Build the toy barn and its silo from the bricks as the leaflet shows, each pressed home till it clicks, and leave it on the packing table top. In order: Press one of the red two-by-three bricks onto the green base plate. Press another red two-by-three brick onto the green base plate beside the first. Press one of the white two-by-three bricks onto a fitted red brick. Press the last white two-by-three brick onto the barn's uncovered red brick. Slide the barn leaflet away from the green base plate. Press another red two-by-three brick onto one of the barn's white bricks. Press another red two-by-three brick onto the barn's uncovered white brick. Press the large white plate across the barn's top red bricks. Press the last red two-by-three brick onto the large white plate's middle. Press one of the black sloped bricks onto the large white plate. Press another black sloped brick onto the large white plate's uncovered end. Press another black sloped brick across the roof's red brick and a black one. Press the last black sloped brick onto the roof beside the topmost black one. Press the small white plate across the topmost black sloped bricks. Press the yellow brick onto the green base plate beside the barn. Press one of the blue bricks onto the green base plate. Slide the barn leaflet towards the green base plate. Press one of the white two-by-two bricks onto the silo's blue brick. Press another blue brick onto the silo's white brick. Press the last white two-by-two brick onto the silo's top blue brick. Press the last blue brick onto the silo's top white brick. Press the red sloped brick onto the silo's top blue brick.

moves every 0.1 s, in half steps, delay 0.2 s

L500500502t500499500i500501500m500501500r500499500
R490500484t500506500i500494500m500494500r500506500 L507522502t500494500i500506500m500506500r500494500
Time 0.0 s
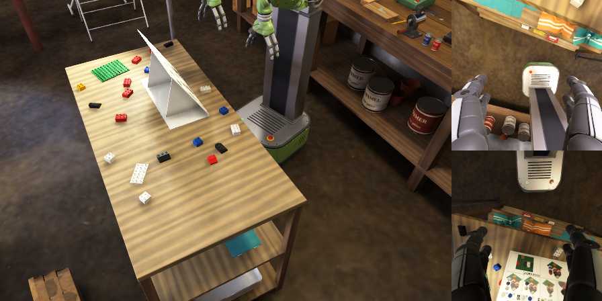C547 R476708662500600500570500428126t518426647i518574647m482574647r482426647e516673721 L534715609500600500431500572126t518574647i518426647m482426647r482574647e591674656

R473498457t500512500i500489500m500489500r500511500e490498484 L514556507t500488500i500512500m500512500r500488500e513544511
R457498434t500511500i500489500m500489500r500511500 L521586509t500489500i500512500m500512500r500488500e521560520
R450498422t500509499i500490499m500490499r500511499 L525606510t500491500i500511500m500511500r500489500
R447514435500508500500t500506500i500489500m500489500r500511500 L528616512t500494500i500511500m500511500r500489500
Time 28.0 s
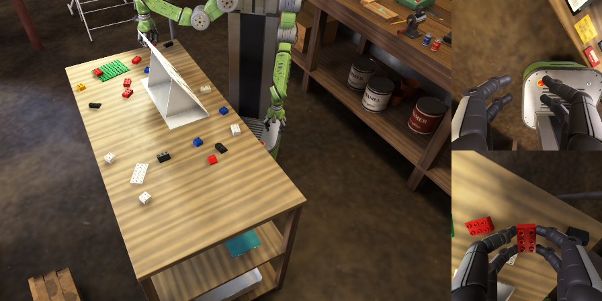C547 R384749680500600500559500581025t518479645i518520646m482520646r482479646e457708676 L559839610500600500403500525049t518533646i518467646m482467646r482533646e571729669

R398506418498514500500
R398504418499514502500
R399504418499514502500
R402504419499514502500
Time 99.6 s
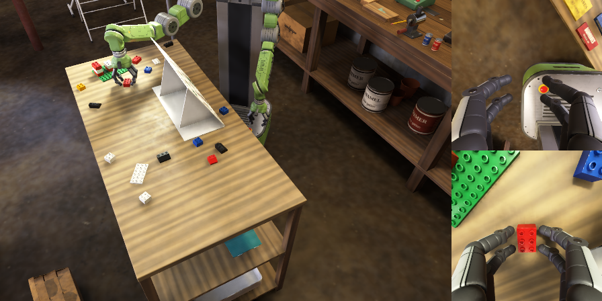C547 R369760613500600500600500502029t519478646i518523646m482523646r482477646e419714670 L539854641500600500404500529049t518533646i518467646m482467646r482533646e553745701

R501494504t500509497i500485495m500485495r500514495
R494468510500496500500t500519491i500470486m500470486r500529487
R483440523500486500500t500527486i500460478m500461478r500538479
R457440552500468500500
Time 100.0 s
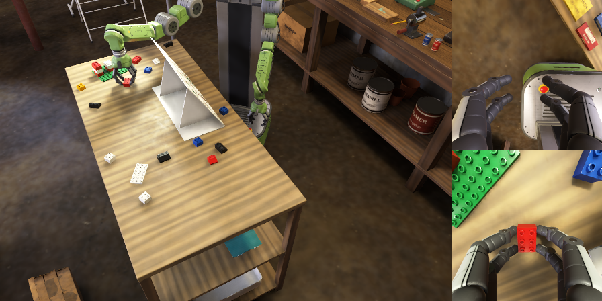C547 R367755615500600500600500505025t519480646i518521646m482521646r482479646e418712670 L539854641500600500404500529049t518533646i518467646m482467646r482533646e553745701

R431456579500450500500i500462479
R418464592500440500500e466454537 Le500502500
R416466593500440500500
R422470587500444500500
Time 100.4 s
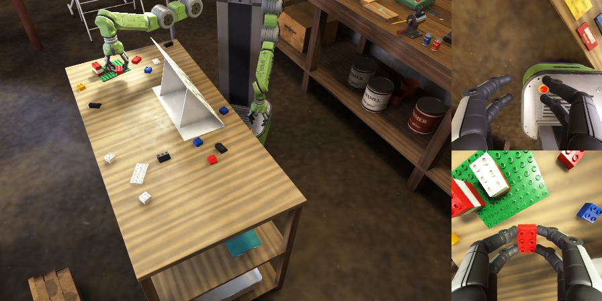C547 R355746629500600499593500536025t519480646i518521646m482521646r482480645e412703677 L539854641500600500404500529049t518533646i518467646m482467646r482533646e553745701

R432478576500450502500
R460502547500468502500
R488524517500488502500
R500522502
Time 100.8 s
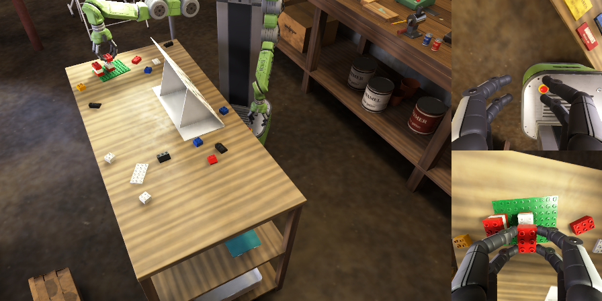C547 R340743645501600499575500566025t519480646i518521646m482521646r482480645e405697683 L538854641500600500404500529049t518533646i518467646m482467646r482533646e553745701

hold
hold
hold
hold
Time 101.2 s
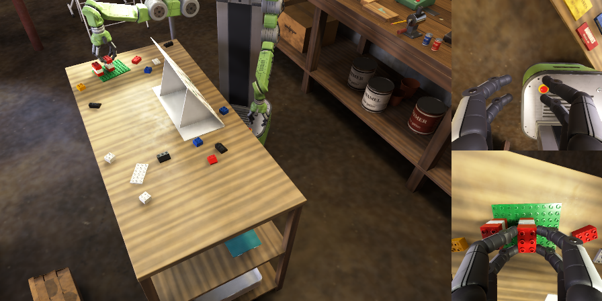C547 R340746645500600499575500566025t519480646i518521646m482521646r482480645e406699683 L538854641500600500404500529049t518533646i518467646m482467646r482533646e553745701

hold
R502500500502498501500
R502502500
R504504501502498501500
R504506501
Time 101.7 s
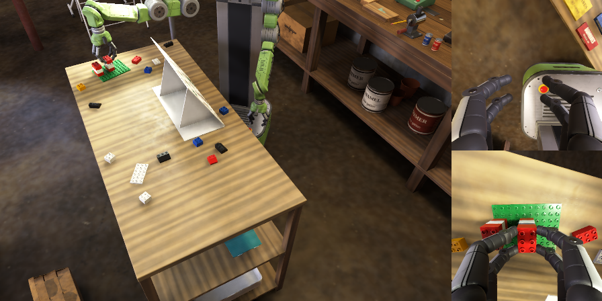C547 R340747645499600501574500567025t519480646i518521646m482521646r482480645e406699682 L538854641500600500404500529049t518533646i518467646m482467646r482533646e553745701

R502510501
R502512501
R502520501
R502530501
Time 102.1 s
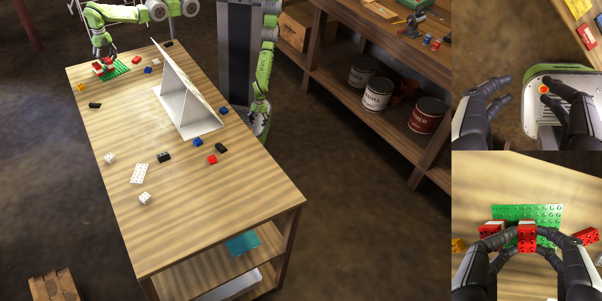C547 R340748645499600501574500567025t519480645i518521646m482521646r482480645e406700682 L539854641500600500404500529049t518533646i518467646m482467646r482533646e553745701

R502540501
R500544502
R502544501
hold
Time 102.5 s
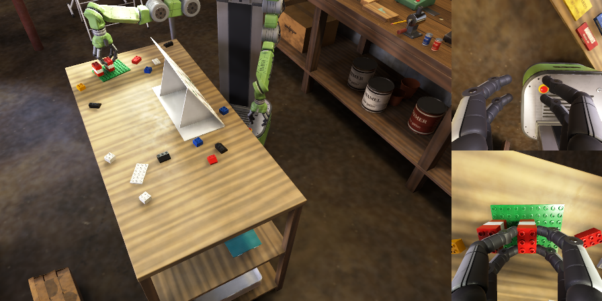C547 R340749645497600500574502567024t519480645i518521645m482521645r482480645e406702682 L539854641500600500404500529049t518533646i518467646m482467646r482533646e553745701

R500534502
R500522502
R502514501
R502506501
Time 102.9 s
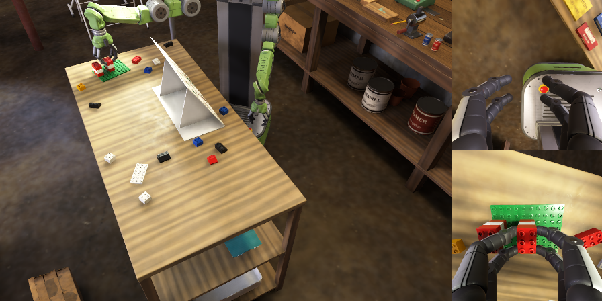C547 R340749645498600501574501567024t519480645i518521645m482520645r482480645e406701682 L539854641500600500404500529049t518533646i518467646m482467646r482533646e553746701

R502504501
hold
hold
R502500501t500513495i500480493m500480493r500520493
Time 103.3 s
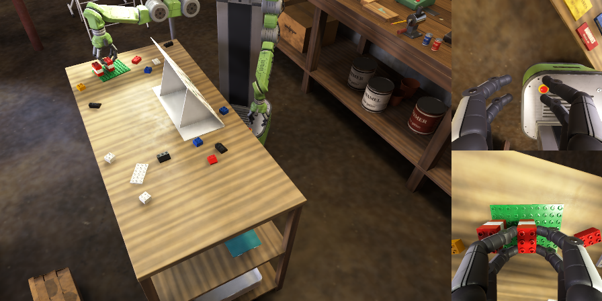C547 R340749645499600501574500567025t519480645i518521645m482520645r482480645e406701682 L539854641500600500404500529049t518533646i518467646m482467646r482533646e553746701

R502498501t500501500i500499500m500499500r500501500
Rt500499500i500501500m500501500r500499500
R502498501t500499500i500501500m500501500r500499500
Rt500498500i500501500m500501500r500499500
R502494501t500498500i500502500m500502500r500498500
R502470501
R502448501
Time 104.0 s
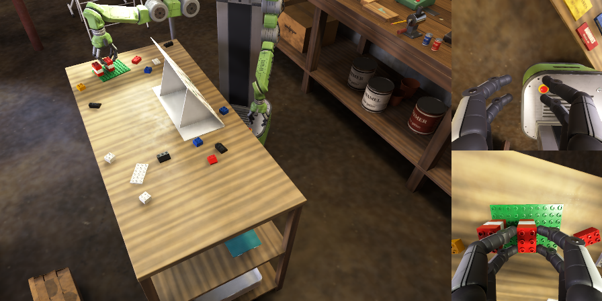C547 R340749645499600501574500567031t519477646i518524646m482524646r482476646e406700682 L538854641500600500404500529049t518533646i518467646m482467646r482533646e553745701

R502458501t500499500i500501500m500501500r500499500
Rt500498500i500502500m500502500r500498500
Rt500497501m500503501r500497501
hold
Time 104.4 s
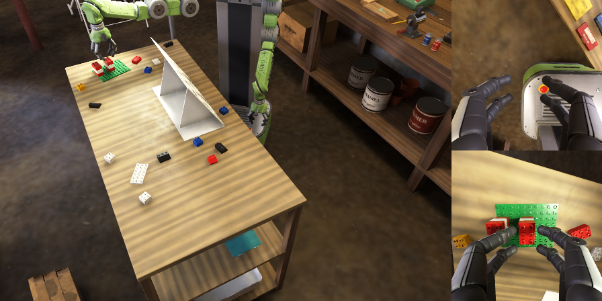C547 R340741645499600501574500567034t519475646i518526646m482525646r482475646e406696682 L539854641500600500404500529049t518533646i518467646m482467646r482533646e553745701

Rt500498501i500502501r500498501
Rt500492502i500508502m500507502r500493502
Rt500481504i500522505m500522504r500478504
Rt500467502i500534502m500537502r500463502
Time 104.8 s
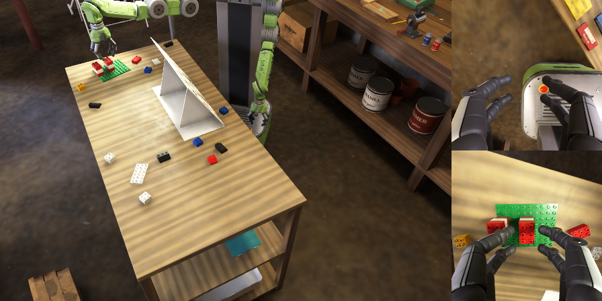C547 R340741645499600501574500567042t519471647i518529647m482529647r482471647e406696682 L538854641500600500404500529049t518533646i518467646m482467646r482533646e553745701

Rt500463498i500536498m500539498r500461498
Rt500475497i500527496m500527496r500473496
Rt500486497
Rt500493498
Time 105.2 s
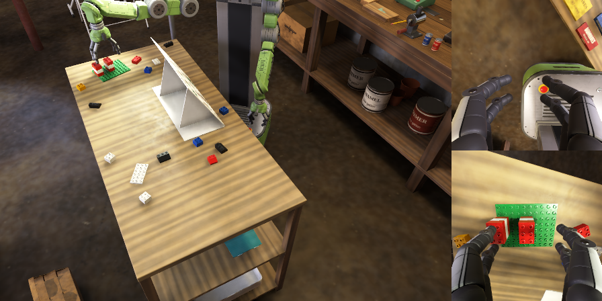C547 R340741645499600501574500567124t519430648i518570648m482571648r482429648e406696682 L538854641500600500404500529049t518533646i518467646m482467646r482533646e553745701

hold
Rt500499500
R501492504500502500500t500506501i500498500m500498500r500502500
R493470520500510500500t500514501i500492500m500492500r500508500
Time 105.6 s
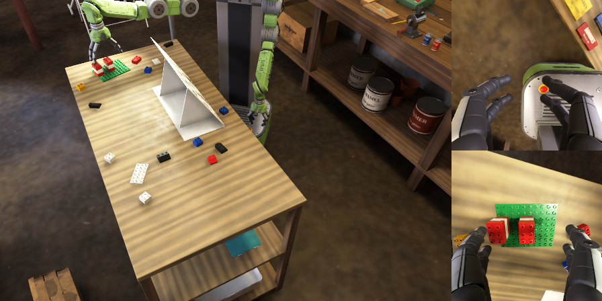C547 R340741645499600501574500567126t519425647i518573647m482574647r482426647e406696682 L538854641500600500404500529049t518533646i518467646m482467646r482533646e553745701

R483442541500518500500t500512500i500489500m500489500r500511500
R477418557498526500500t500509499i500489499m500489499r500511499
R473408564498532500500t500505499i500490499m500490499r500510499
R475416558500528500500t500505500i500489500m500489500r500511500
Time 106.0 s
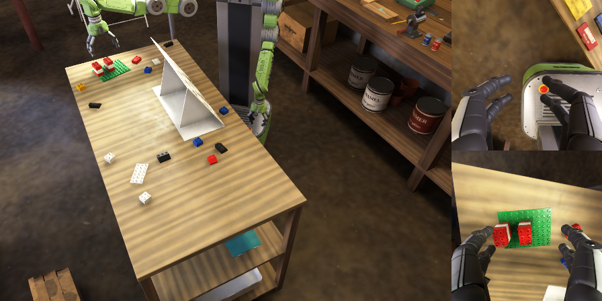C547 R336730652499600501582500557107t519439647i518562647m482562647r482438647e403689685 L538854641500600500404500529049t518533646i518467646m482467646r482533646e553745701

R482436544502522500500t500505500i500488500m500488500r500512500
R492464525t500506500i500488500m500488500r500512500
R500486508500504500500t500507500i500488496m500488496r500512496
Rt500508500i500488490m500488491r500512491
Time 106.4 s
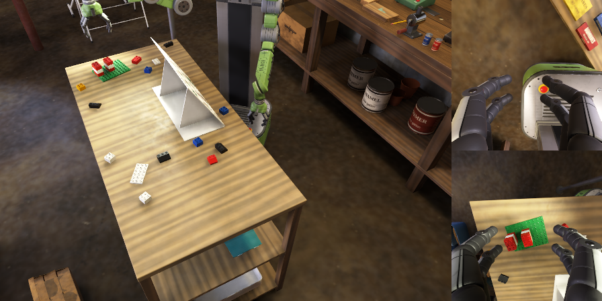C547 R332717662499600501590500543084t519447647i518547646m482547646r482453646e400679689 L538854641500600500404500529049t518533646i518467646m482467646r482533646e553745701

Rt500508500i500494494m500494494r500506494
Rt500508496i500496493m500496493r500504493
Rt500509492m500498496r500502496
Rt500508492i500499499m500499499r500501499
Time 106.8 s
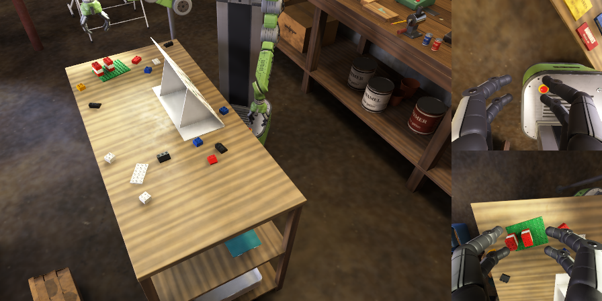C547 R332717662499600501590500543063t519457645i518537638m482537638r482463638e400679689 L538854641500600500404500529049t518533646i518467646m482467646r482533646e553745701

Rt500507500i500491497m500491497r500509497
Rt500499501i500500499m500500499r500500499
R503498503t500501496m500501499r500499499
Rt500505496i500496499m500495499r500505499
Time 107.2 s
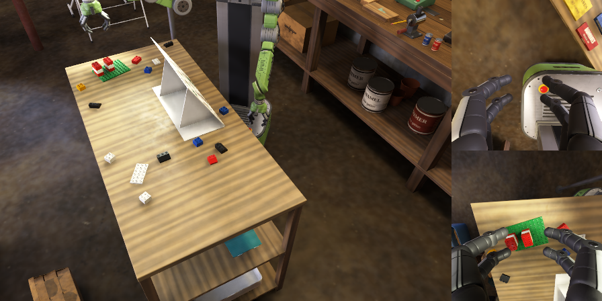C547 R332717662499600501590500543052t519464642i518532635m482532635r482468635e400679689 L538854641500600500404500529049t518533646i518467646m482467646r482533646e553745701

Rt500501496i500502501m500502501r500498501
B502502501
Ri500504501m500505501 B509508503
Rr500498500 B518516506
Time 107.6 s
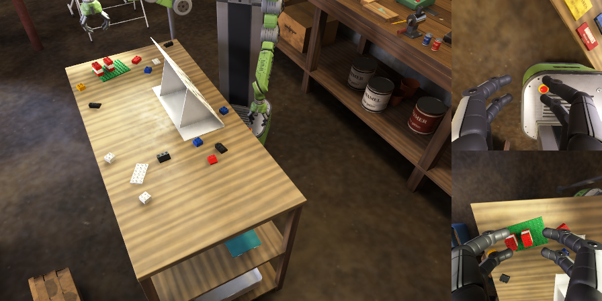C547 R332717662500600501590500543054t519465636i518535636m482534636r482466636e400679688 L539854640500600500404500528049t518533646i518467646m482467646r482533646e554745700

B526525509
B534532511
B540537513
B544541515
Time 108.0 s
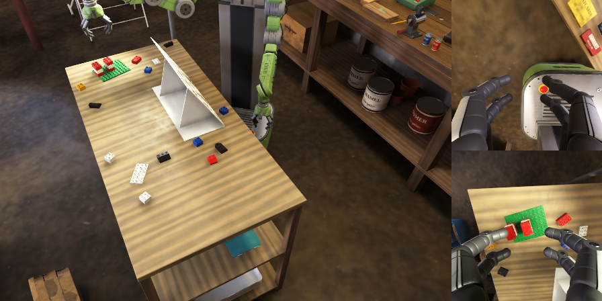C547 R342716641499600501589500545055t519464636i518536636m482536636r482464636e408679673 L549854626500600500403500526049t518533646i518467646m482467646r482533646e560746689

B545543516
B545543516
B543541515
B540538514
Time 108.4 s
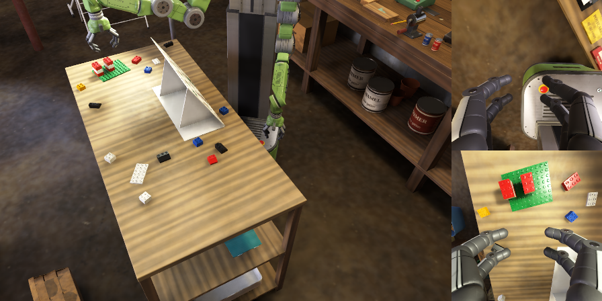C547 R358717608499600501587500550055t519464636i518536636m482536636r482464636e422679644 L566854603500600500402500521049t518533646i518467646m482467646r482533646e574745667

B535532512
B528525509
B519518506
B510510504
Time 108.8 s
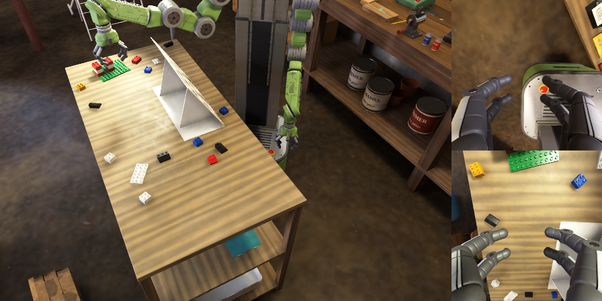C547 R370716587499600501585500552055t519464636i518536636m482536636r482464636e434679622 L577855589500600500402500518049t518533646i518467646m482467646r482533646e585745651

B505504502
B509506503
B519512505
B531520509
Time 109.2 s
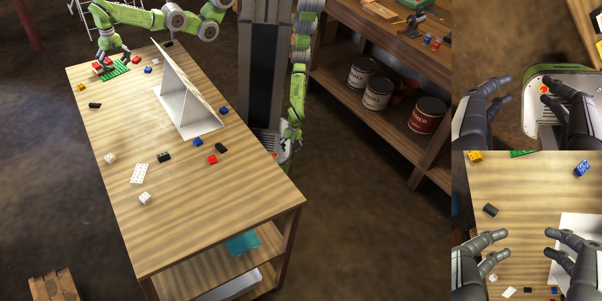C547 R373717583499600500585500553055t519464636i518536636m482536636r482464636e438679616 L580854586500600500401500517049t518533646i518467646m482467646r482533646e588745647

B540526512
B546531514
B550533515
B552534515
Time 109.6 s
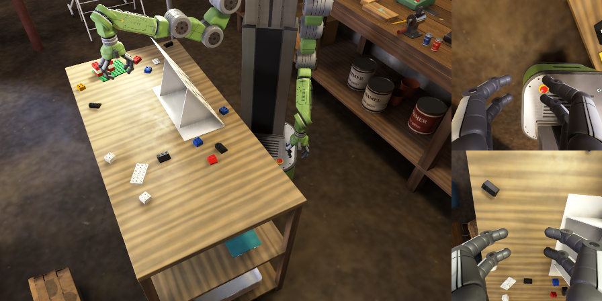C547 R386717554499600501582500557055t519464636i518536636m482536636r482464636e447679595 L593854566500600500401500513049t518533646i518467646m482467646r482533646e596746630

B552534515
B549533515
B545531514
B540526512
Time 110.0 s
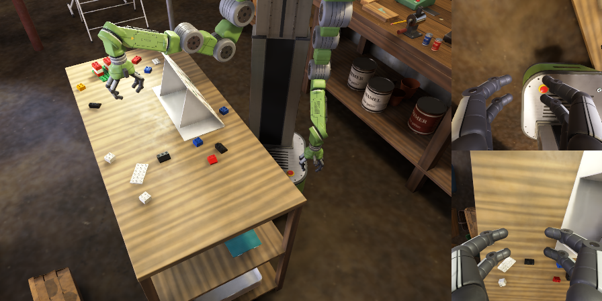C547 R401717522499600501580500560055t519464636i518536636m482536636r482464636e461679566 L608854544500600500400500508049t518533646i518467646m482467646r482533646e608745608

B532521510
B522515507
B511508503
B506503501
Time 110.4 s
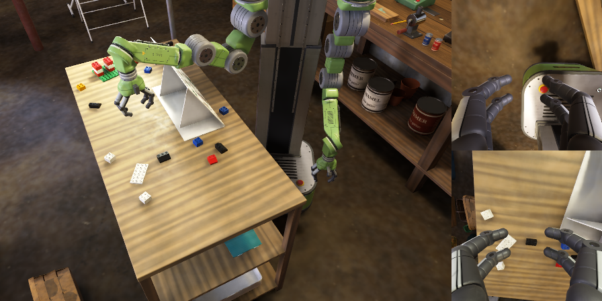C547 R411717505499600501578500562055t519464636i518536636m482536636r482464636e471679548 L616855532500600500400500506049t518533646i518467646m482467646r482533646e617745594

B510504503
B520509506
R505500488 B532515509
B542520511
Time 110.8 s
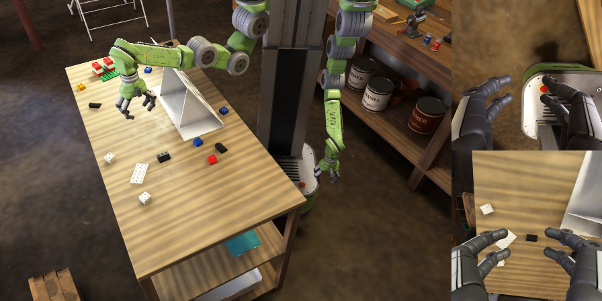C547 R412717501500600500578500563055t519464636i518536636m482536636r482464636e473679541 L619854529500600499400500505049t518533646i518467646m482467646r482533646e619745590

B549524513
B553526515
B555527516
B555527515
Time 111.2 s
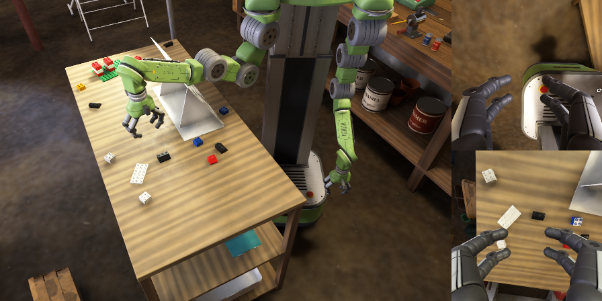C547 R427717472499600501575500566055t519464636i518536636m482536636r482464636e485679517 L631854509500600500400500501049t518533646i518467646m482467646r482533646e628746570

B553526514
B549523514
B542520512
B534517510
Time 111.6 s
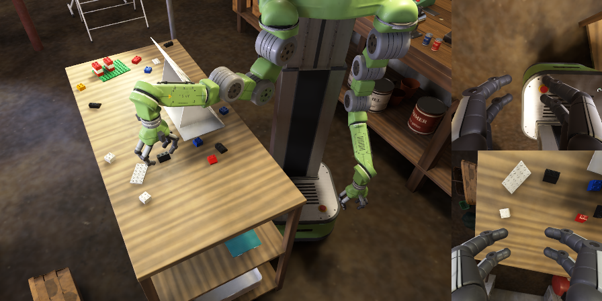C547 R442717441499600501572500569055t519464636i518536636m482536636r482464636e498679489 L645854487500600500400500496049t518533646i518467646m482467646r482533646e640745549

B524512507
B513506504
hold
hold
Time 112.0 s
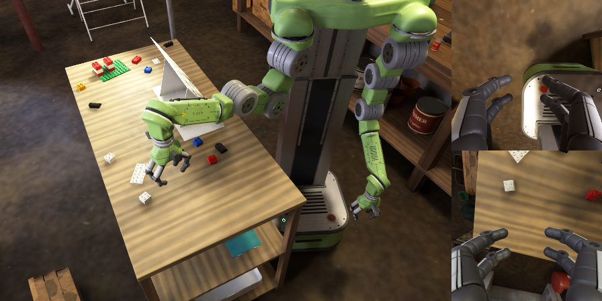C547 R451716427499600501570500571055t519464636i518536636m482536636r482464636e506679476 L652854477500600500400500494049t518533646i518467646m482467646r482533646e645745540

hold
hold
hold
hold
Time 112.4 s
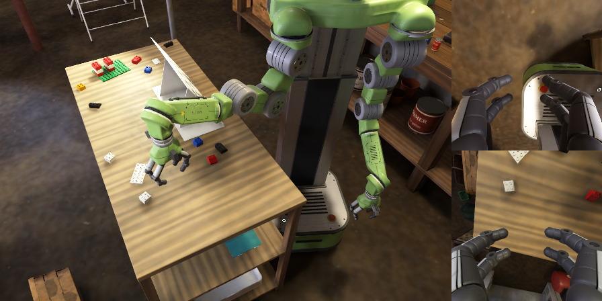C547 R450717428499600500570500571055t519464636i518536636m482536636r482464636e505679476 L652854478500600500400500494049t518533646i518467646m482467646r482533646e645745540

hold
hold
hold
hold
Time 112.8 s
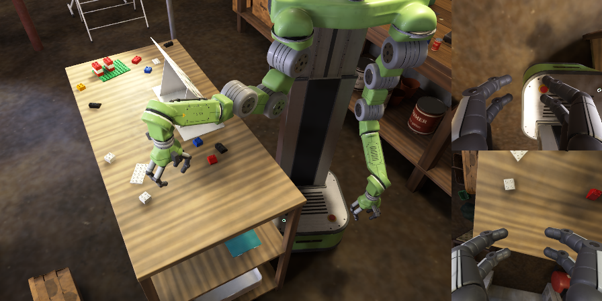C547 R450717427499600501570500571055t519464636i518536636m482536636r482464636e505679476 L652854478500600500400500494049t518533646i518467646m482467646r482533646e645745539

R482516521500512500500
R459536543500526500500
R442550559498536500500
R432556568498542500500
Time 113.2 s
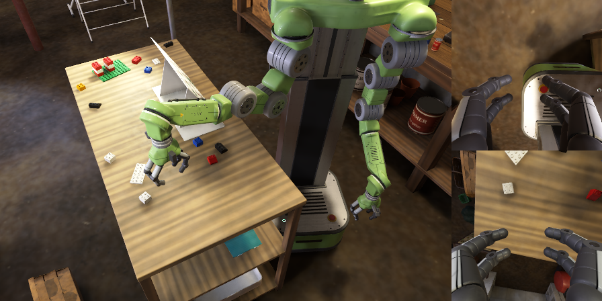C547 R444722433499600501579500561055t519464636i518536636m482536636r482464636e503682478 L652854478500600500400500494049t518533646i518467646m482467646r482533646e645745539

R429562573500546500500
R429560573500546500500
R431560572499544502500
R431560572499544502500
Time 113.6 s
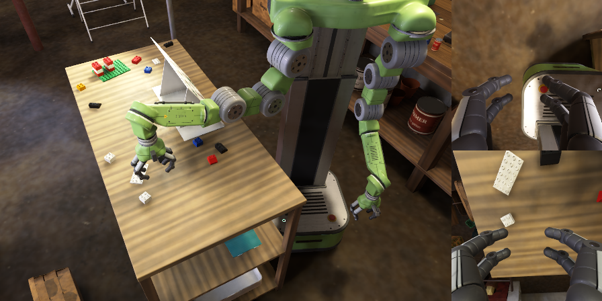C547 R430734447501600500594499535055t519464636i518536636m482536636r482464636e494693484 L652854478500600500400500494049t518533646i518467646m482467646r482533646e645745539

R429560573500544500500
R432560568500544500500
R445554555499536502500
R462544540499524504500
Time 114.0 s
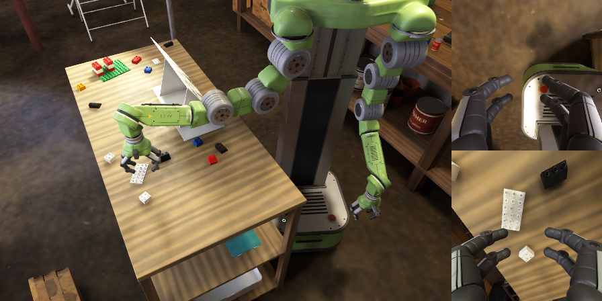C547 R415748462501600500600499502055t519464636i518536636m482536636r482464636e485699490 L652854478500600500400500494049t518533646i518467646m482467646r482533646e645745539

R482524521501512504500
hold
hold
hold
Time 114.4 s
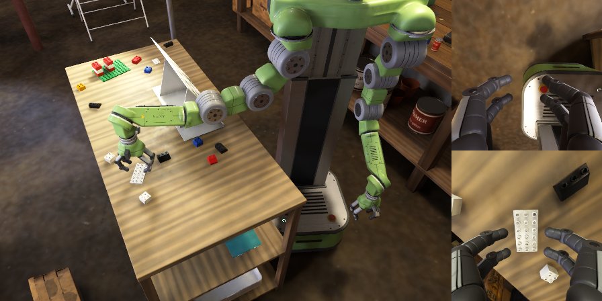C547 R409755468500600500600500490055t519464636i518536636m482536636r482464636e482701492 L652854478500600500400500494049t518533646i518467646m482467646r482533646e645745539

hold
hold
R502498500
hold
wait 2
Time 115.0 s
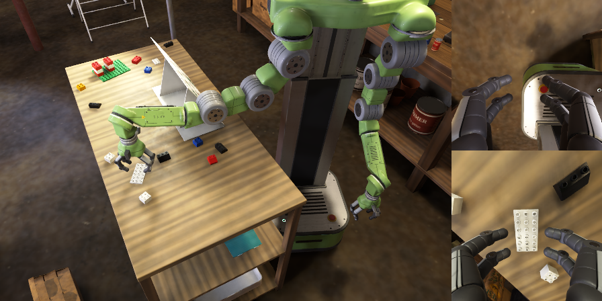C547 R409755467500600500600500490055t519464636i518536636m482536636r482464636e482702492 L652854478500600500400500494049t518533646i518467646m482467646r482533646e645745539

R502518501
R502538501
R502548501
R500548502
R500530502
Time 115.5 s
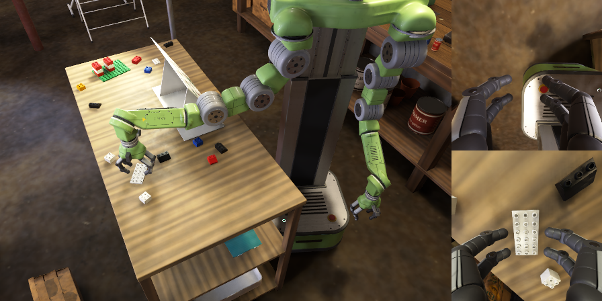C547 R410762467500600500600500490055t519464636i518536636m482536636r482464636e483704492 L652854478500600500400500494049t518533646i518467646m482467646r482533646e645745539

Rr500499500
R502512501500500498500
hold
Rm500499501
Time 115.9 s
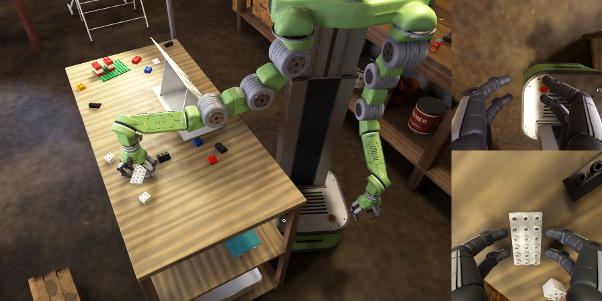C547 R409764467500600500600500490055t519464636i518536635m482536635r482464636e482705492 L652854478500600500400500494049t518533646i518467646m482467646r482533646e645745539

Rt500501498i500497496m500496496r500502496
Rt500504495i500495495m500494495r500505495
Ri500495496
Rt500504498i500495498m500495498r500505498
